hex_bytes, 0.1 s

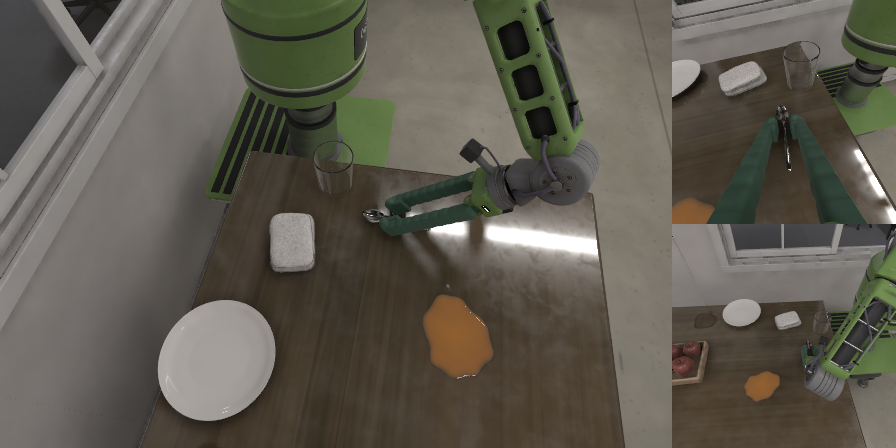R 82 717 424, -68 71 21, 30 0 95, 24. Camera 742, -4 87 49, 100 5 0

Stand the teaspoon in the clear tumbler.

800800800800800800DF5
